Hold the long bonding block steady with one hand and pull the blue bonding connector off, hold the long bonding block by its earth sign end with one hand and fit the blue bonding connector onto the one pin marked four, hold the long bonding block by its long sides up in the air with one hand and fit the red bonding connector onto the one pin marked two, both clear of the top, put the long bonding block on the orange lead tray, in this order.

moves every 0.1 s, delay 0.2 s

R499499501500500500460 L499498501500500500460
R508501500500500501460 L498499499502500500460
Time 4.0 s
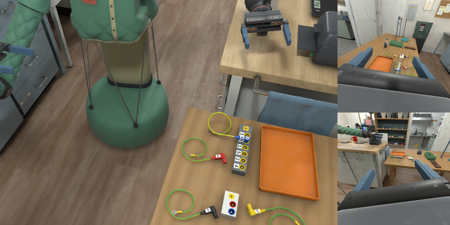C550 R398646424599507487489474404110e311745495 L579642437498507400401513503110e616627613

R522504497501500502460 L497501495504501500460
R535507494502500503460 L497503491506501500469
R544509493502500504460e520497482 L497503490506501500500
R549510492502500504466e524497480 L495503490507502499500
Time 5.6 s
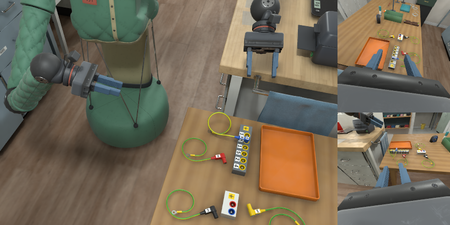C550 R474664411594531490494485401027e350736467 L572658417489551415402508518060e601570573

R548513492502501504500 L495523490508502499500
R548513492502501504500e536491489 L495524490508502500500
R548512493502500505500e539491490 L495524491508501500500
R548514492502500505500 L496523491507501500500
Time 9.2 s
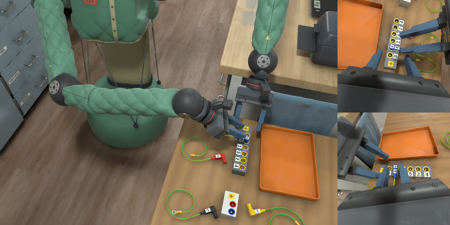C550 R563693395582557496496500400027e409700449 L567700400484580442404500527060e585560514

L498513499
L498508500
L499503501
hold
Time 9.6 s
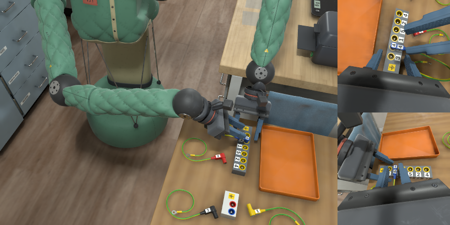C550 R563693395582557497496500400027e409700449 L567709399484580442404500527060e590567512

hold
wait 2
R504505501 L499499501500500500460
R508512500500501500500 L499499500500501500460
R509515500 L500499500500501500460
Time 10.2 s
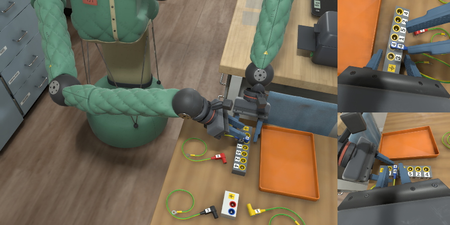C550 R563693395582557496496500400027e410700449 L567709399484580442404500527060e590567511

R508514500500501500500 L500499501500500500490
R507510501500501500500 L499503501500500500490
R506507500 L499507501500500500490
R505506500 L499511500
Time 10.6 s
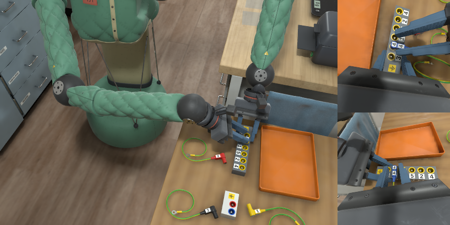C550 R567700394582558496495500400027e413702451 L567710399483580442404500528040e590567511

R504504500 L499515500
R502502499 L499516500
hold
hold
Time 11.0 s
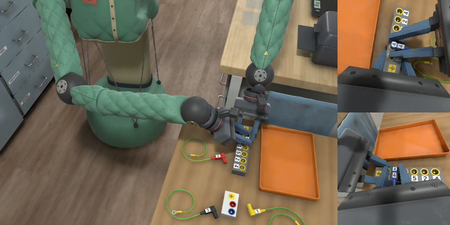C550 R569703394582557495494500400027e415702452 L567710399483580442404500528040e591568510

L499516500501500500500
hold
hold
R499498500500501500472
